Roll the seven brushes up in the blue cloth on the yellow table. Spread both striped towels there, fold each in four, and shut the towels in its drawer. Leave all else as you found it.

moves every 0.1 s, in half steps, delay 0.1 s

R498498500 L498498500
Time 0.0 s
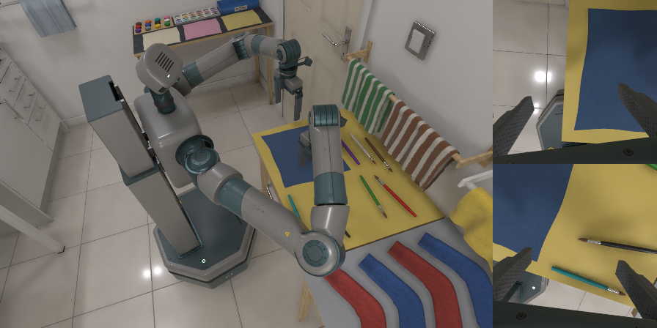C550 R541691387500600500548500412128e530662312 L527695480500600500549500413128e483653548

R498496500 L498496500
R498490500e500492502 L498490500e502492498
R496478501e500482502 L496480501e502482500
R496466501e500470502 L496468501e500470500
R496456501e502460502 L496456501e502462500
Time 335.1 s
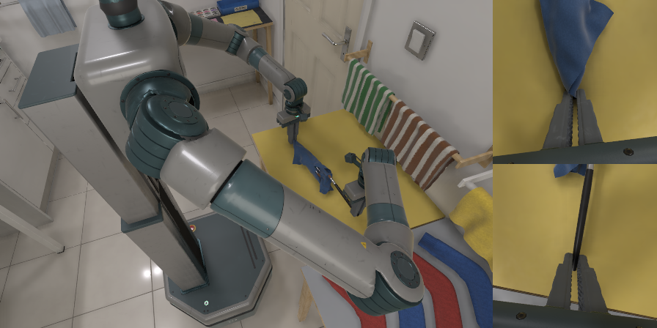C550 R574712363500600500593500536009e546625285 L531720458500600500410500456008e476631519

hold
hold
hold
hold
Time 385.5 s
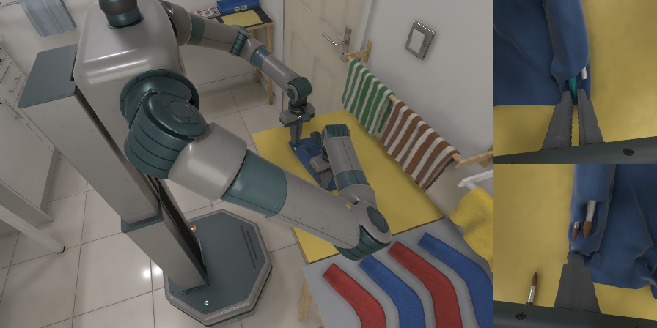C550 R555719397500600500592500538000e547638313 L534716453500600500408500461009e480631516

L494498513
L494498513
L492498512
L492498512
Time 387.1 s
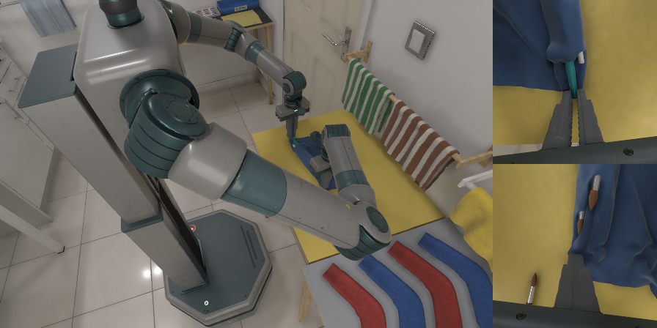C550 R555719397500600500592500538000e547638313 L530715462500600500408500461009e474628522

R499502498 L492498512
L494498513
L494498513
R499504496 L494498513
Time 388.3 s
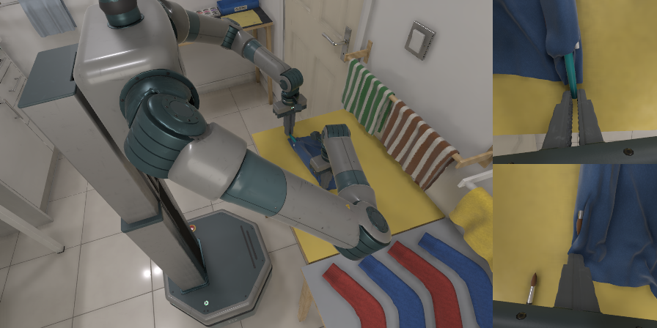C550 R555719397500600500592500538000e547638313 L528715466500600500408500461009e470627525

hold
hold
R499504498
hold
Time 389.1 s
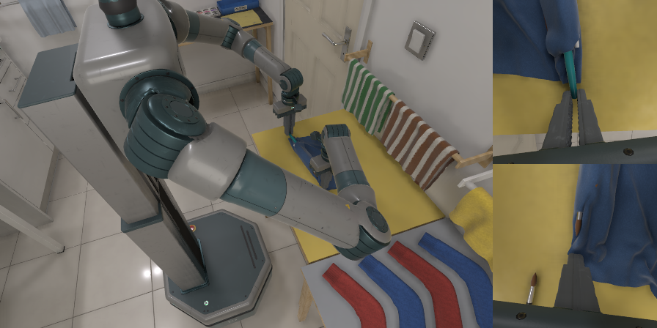C550 R555719397500600500592500538000e547638313 L528715466500600500408500461009e470627525

hold
hold
hold
hold
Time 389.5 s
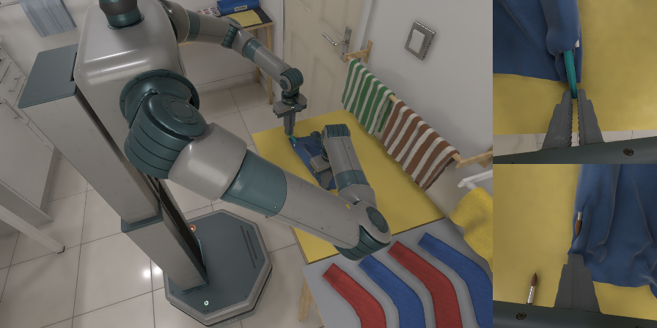C550 R555719397500600500592500538000e547638313 L528715466500600500408500461009e471626525

hold
L497498503
L496498507
L493498510
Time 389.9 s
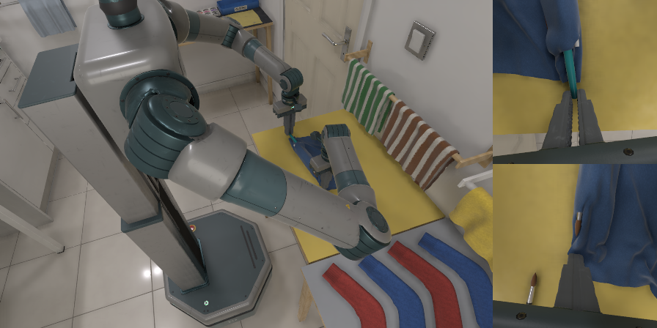C550 R555719397500600500592500538000e547638313 L528715467500600500408500461009e471626525

L492498512
L492498514
L493496515
L493496515
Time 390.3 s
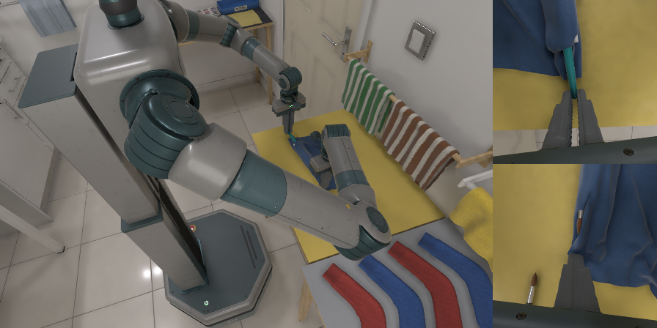C550 R555719397500600500592500538000e547638313 L527715469500600500408500461009e469625526

L492496512
L492498512
L492498514
L493498515
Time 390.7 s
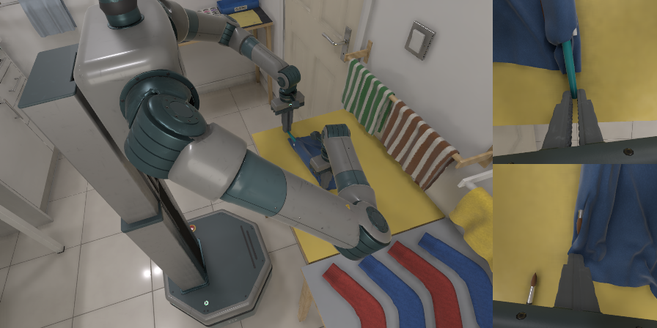C550 R555719397500600500592500538000e547638313 L526715471500600500408500461009e467624528

L493498515
L494498513
L492498512
L492496512
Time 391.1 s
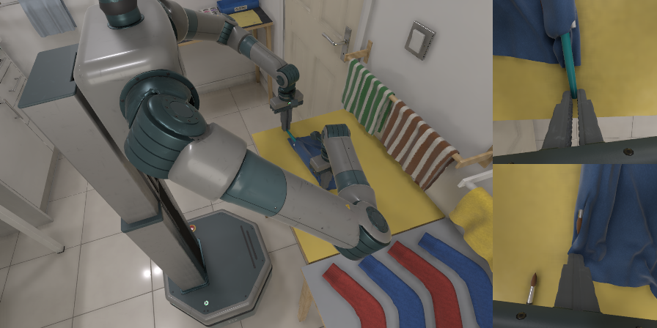C550 R555719397500600500592500538000e547638313 L526715473500600500408500461009e466624529

L492496514
L493498515
L493498515
L493498515
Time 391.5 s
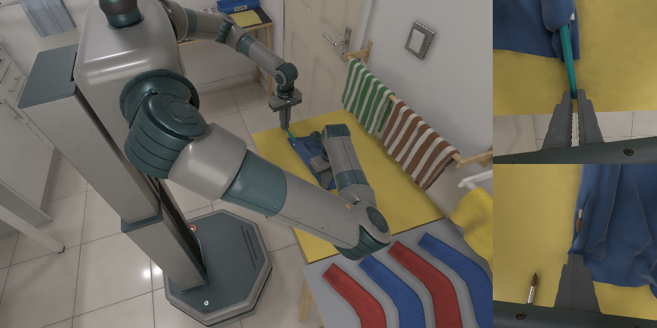C550 R555719397500600500592500538000e547638313 L525714476500600500408500461009e464623530

L492498514
L492498514
L492498512
L492496514
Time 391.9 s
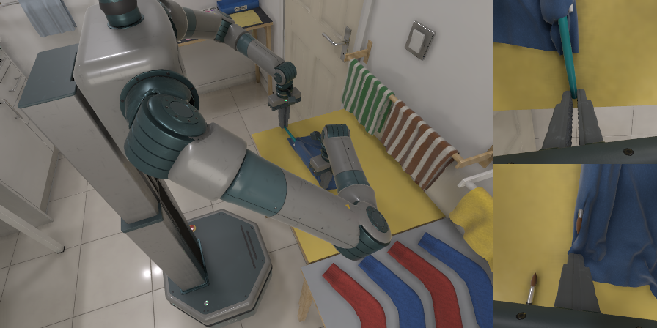C550 R555719397500600500592500538000e547638313 L523715478500600500408500461009e462622532

L494496513
L493496515
L494498513
L493498515
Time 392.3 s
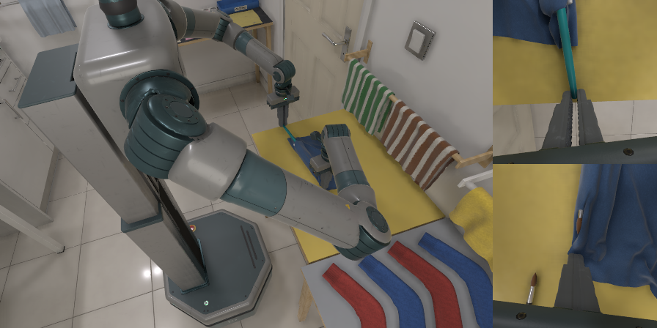C550 R555719397500600500592500538000e547638313 L523714480500600500408500461009e461621532

L492498512
L492498514
L492496512
L494496513
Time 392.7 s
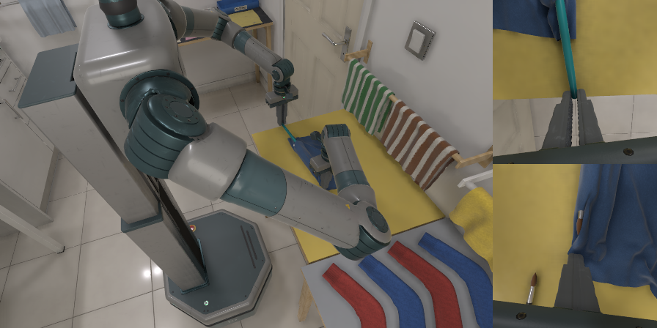C550 R555719397500600500592500538000e547638313 L521714483500600500408500461009e459620534

L494496513
L494498513
L494498513
L492498512
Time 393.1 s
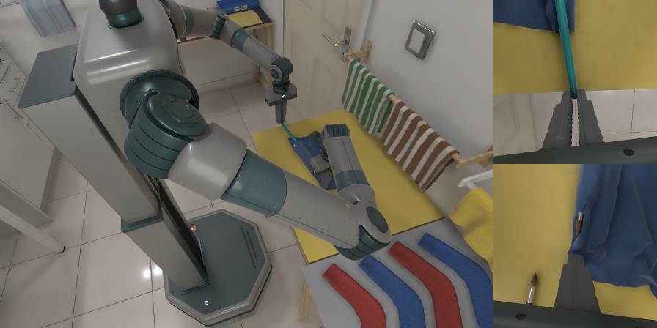C550 R555719397500600500592500538000e547638313 L521714485500600500408500461009e458620534

L492498514
L492498514
L494498513
L494496513
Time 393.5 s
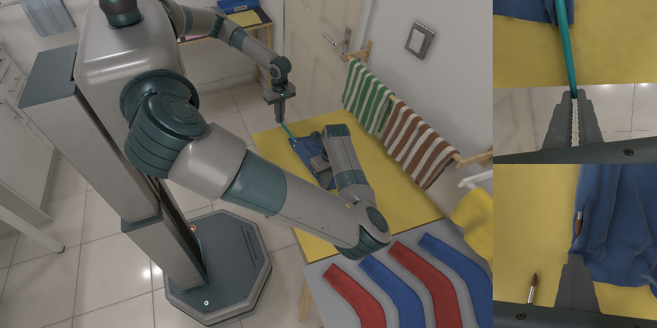C550 R555719397500600500592500538000e547638313 L520714487500600500408500461009e456619535

L494496513
L492496514
L492498512
L492498514
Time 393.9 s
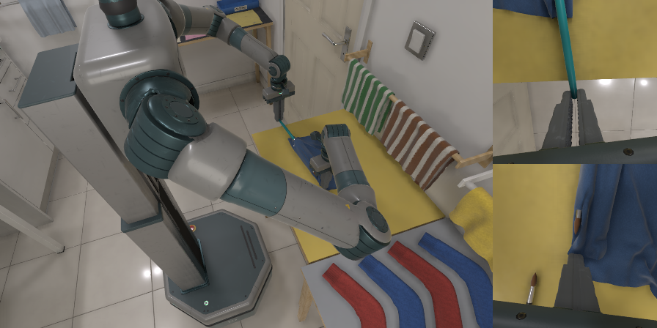C550 R555719397500600500592500538000e547638313 L519714489500600500408500461009e455618536

L494498513
L493498515
L494498513
L492496512
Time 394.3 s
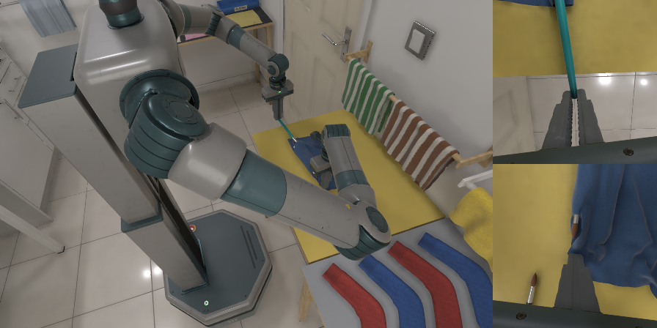C550 R555719397500600500592500538000e547638313 L518714492500600500408500461009e453617537

L492496512
L492496512
L492498512
L494498513
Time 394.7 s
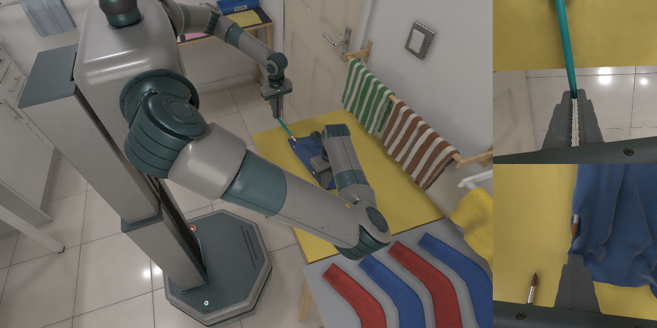C550 R555719397500600500592500538000e547638313 L517714494500600500408500461009e451616538

L494498513
L494498513
L492496512
L492496512
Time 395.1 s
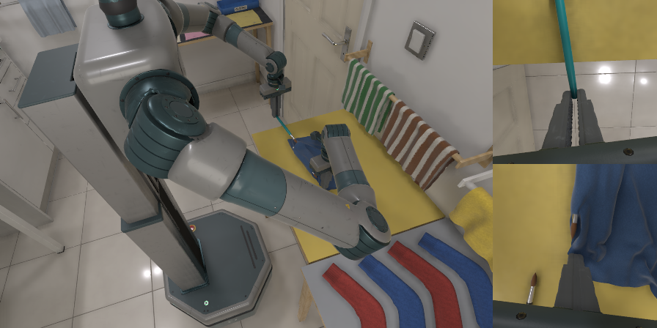C550 R555719397500600500592500538000e547638313 L516714496500600500408500461009e449615539

L492496512
L494498513
L494498513
L494498513
